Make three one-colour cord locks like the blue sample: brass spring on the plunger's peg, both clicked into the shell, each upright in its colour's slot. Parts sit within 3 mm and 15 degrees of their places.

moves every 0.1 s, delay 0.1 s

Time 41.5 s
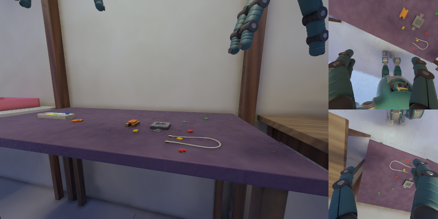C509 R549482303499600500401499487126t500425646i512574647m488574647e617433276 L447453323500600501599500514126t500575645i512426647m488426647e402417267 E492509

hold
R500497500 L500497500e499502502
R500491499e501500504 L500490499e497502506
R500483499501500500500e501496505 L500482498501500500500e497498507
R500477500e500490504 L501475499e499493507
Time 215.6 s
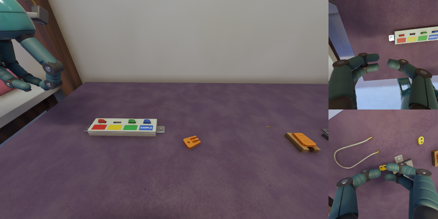C536 R621547283501600500407501537008t500487629i512513631m488510629e645473212 L442529301500600500599500484016t500517630i512484630m488484630e382467257 E500536

R464489538
R463493539
R462496539
R463501538
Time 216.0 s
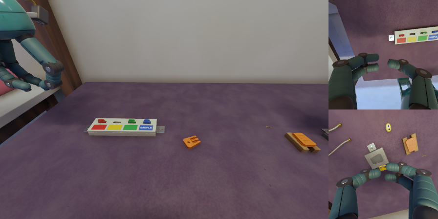C536 R605543299500600500407500537008t500487629i512513631m488510629e639485230 L442529301500600500599500484016t500517630i512484630m488484630e382467257 E500536

R464506538
R465511537
R466516536t500502500i500495498
R471524531
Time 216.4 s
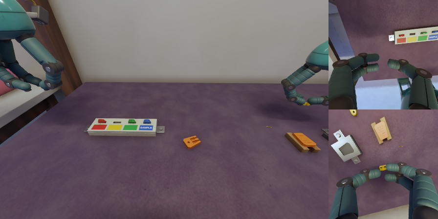C536 R590546315500600500407500537008t500487629i512513631m488510629e627494249 L442529301500600500599500484016t500517630i512484630m488484630e382467257 E500536

R477529524
R486527514
R493521506
R499512501t500504498m500499500
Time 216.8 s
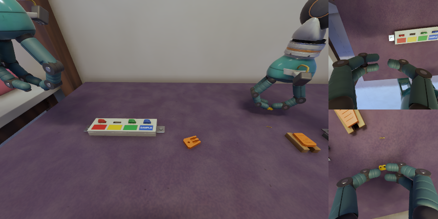C536 R581558324500600500407500537008t500486630i512513631m488510629e616500258 L442529300500600500599500484016t500517630i512484630m488484630e383467257 E500536

hold
hold
hold
R499496500500497500500
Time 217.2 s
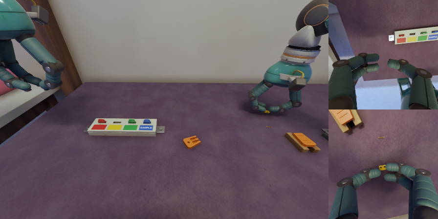C536 R581560324500600500407500537007t500487630i512513631m488509629e616502258 L442529301500600500599500484016t500517630i512484630m488484630e382467257 E500536

R499492499500491500500
R500488496500476500500
R500486494500461500500
R499488493500451500500
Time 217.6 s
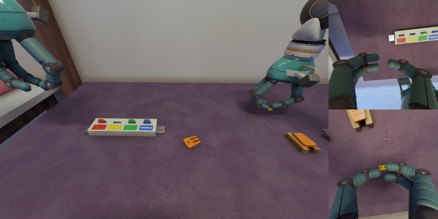C536 R581556323500600500401500513007t500487630i512513631m488509629e617500258 L442529300500600500599500484016t500517630i512484630m488484630e382467257 E500536

R499491492500448500500
R499494491500446500500
R499494492500446500500
R499496492500446501500
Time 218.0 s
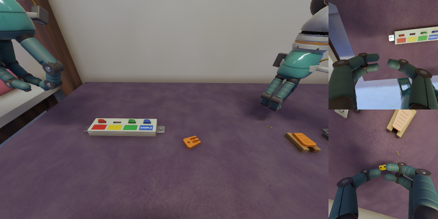C536 R581552319500600500420500439007t500487630i512513631m488509629e621495257 L442529300500600500599500484016t500517630i512484630m488484630e382467257 E500536

R499496492500446501500
R499497492500446500500
R498498492500445500500
R499499492500445501500
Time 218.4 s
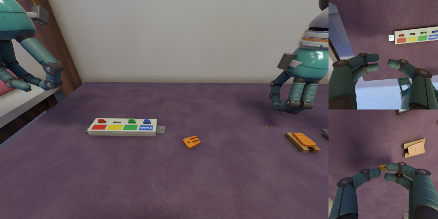C536 R580551316500600500488500401007t500487630i512513631m488509629e623491256 L442529300500600500599500484016t500517630i512484630m488484630e382467257 E500536

R500500492500446501500
R499501492501447500500
R499501492501446500500
R499501492500446500500
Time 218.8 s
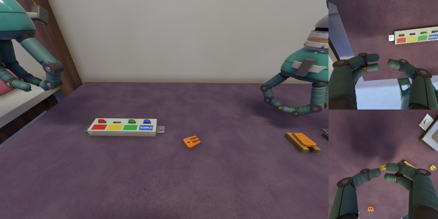C536 R580551313500600500563500422007t500487630i512513631m488509629e626488254 L442529300500600500599500484016t500517630i512484630m488484630e382467257 E500536

R499502492500445500500
R498503492500446501500
R499505492500446500500
R499507492500446500500
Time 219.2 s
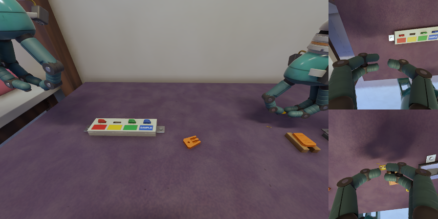C536 R579552309500600500600500492007t500487630i512513631m488509629e627485253 L442529300500600500599500484016t500517630i512484630m488484630e382467257 E500536

R499510492500448500500
R499512494500459501500
R500513496500473501500
R500509498500487500500
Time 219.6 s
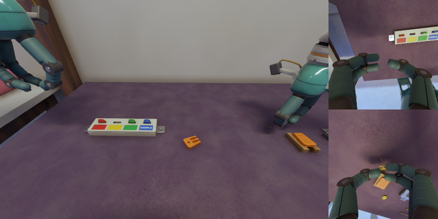C536 R579556306500600500583501555007t500487630i512513631m488509629e628485252 L442529300500600500599500484016t500517630i512484630m488484630e382467257 E500536

R500504499500495500500
hold
hold
R500500500
R500502500
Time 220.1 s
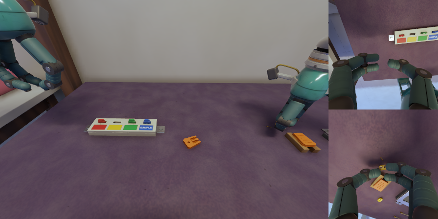C536 R579558306500600500579501562007t500487630i512513631m488509629e628486252 L442529300500600500599500484016t500517630i512484630m488484630e382467257 E500536

R499504499
R499506499
R500506499
R500506499
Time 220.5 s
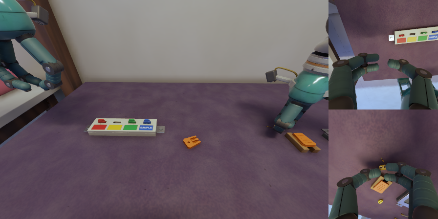C536 R579560305500600500579501561007t500487630i512513631m488509629e628487252 L442529300500600500599500484016t500517630i512484630m488484630e382467257 E500536

R500505499
R500506500
R500506501
R500506500
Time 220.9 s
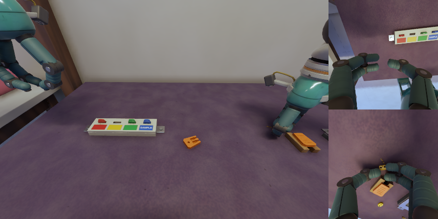C536 R579562305500600499579501561007t500487630i512513631m488509629e628488251 L442529300500600500599500484016t500517630i512484630m488484630e382467257 E500536

R500505500
R500500500
hold
hold
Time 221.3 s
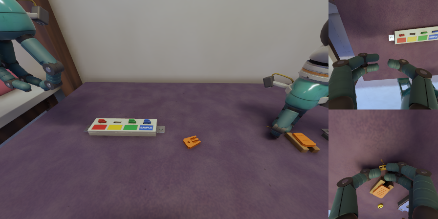C536 R579563305500600500579501561007t500487630i512513631m488509629e628488252 L442529301500600500599500484016t500517630i512484630m488484630e383467257 E500536

hold
hold
hold
R498500503
R495500505
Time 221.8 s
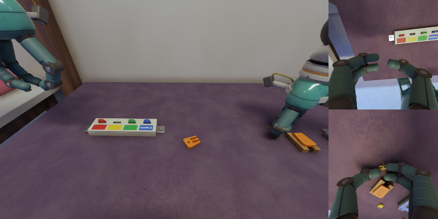C536 R579563305500600500579501561007t500487630i512513631m488509629e628488252 L442529301500600500599500484016t500517630i512484630m488484630e382467257 E500536

R493500506
R492500507
R493500507
R494500506
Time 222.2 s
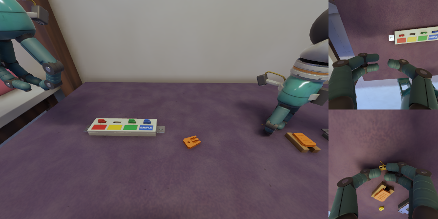C536 R576563308500600500579501561007t500487630i512513631m488509629e625489254 L442529301500600500599500484016t500517630i512484630m488484630e382467257 E500536

R496500503
hold
hold
R502499499501495499500
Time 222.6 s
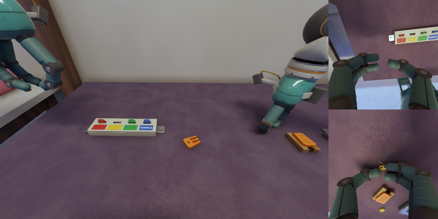C536 R574563309500600500579501561007t500487630i512513631m488509629e624490256 L442529300500600500599500484016t500517630i512484630m488484630e382467257 E500536

R503499499501488499500
R504499501500479500500
R504500503500470500500
R504500506500466500500
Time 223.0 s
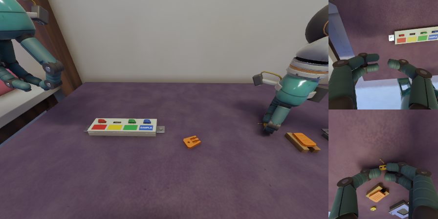C536 R576562309500600500563500578007t500487630i512513631m488509629e624489255 L442529301500600500599500484016t500517630i512484630m488484630e382467257 E500536

R503500506500465500500
R501501505500470500500
R500501504500477500500
R500501503500487500500
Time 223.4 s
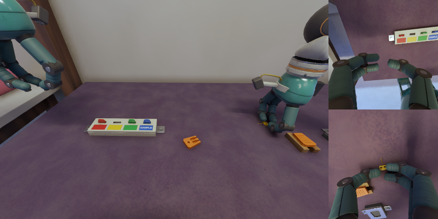C536 R577563312500600500521499598007t500487630i512513631m488509629e624487256 L442529300500600500599500484016t500517630i512484630m488484630e382467257 E500536

hold
hold
R500500499
hold
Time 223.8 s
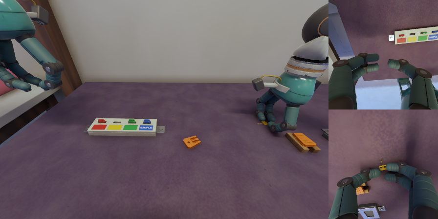C536 R577563312500600500513499599007t500487630i512513631m488509629e624487257 L442529300500600500599500484016t500517630i512484630m488484630e382467257 E500536

R500500500
R499500500500499501500
R498500500
R498500500
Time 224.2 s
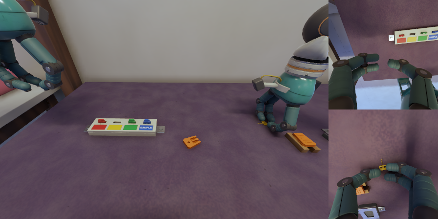C536 R576563312500600500513500599007t500487630i512513631m488509629e624487257 L442529301500600500599500484016t500517630i512484630m488484630e382467257 E500536

R497500500
hold
hold
hold
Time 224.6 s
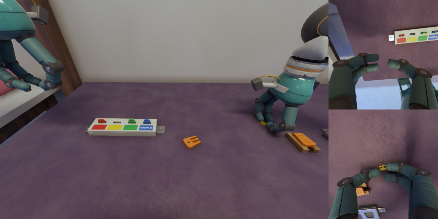C536 R576563312500600500513500599007t500487630i512513631m488509629e623487257 L442529300500600500599500484016t500517630i512484630m488484630e382467257 E500536

Rt500501499i500497499
Rt500501500i500499500
Rt500498500i500502500m500502500
Rt500497500i500503500m500503500
Rt500495500i500505500m500505500
Rt500491500i500508500m500510501
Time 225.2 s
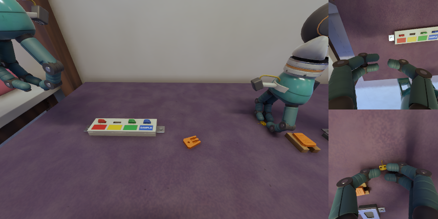C536 R576563312500600500513500599010t500486630i512514631m488510629e623487257 L442529301500600500599500484016t500517630i512484630m488484630e382467257 E500536

Rt500493500i500506500m500510501
hold
hold
hold
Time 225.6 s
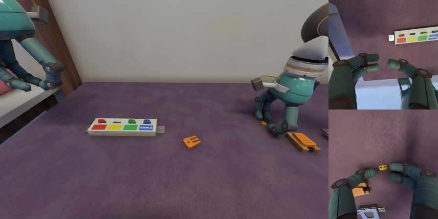C536 R576563312500600500513500599026t500478630i512521631m488520630e623487257 L442529300500600500599500484016t500517630i512484630m488484630e382467257 E500536

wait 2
R500499500
R500496500
R499495501500511500500
R498496501499531500500
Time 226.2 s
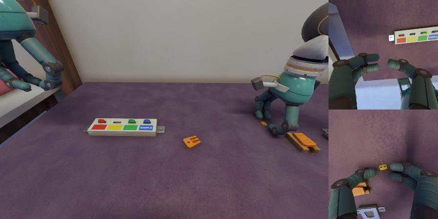C536 R576562312500600500513500599027t500477630i512521631m488521630e624487257 L442529300500600500599500484016t500517630i512484630m488484630e382467257 E500536

R497498500499546500500
R497499500500550499500
R497500500500551499500
R496500501500551500500
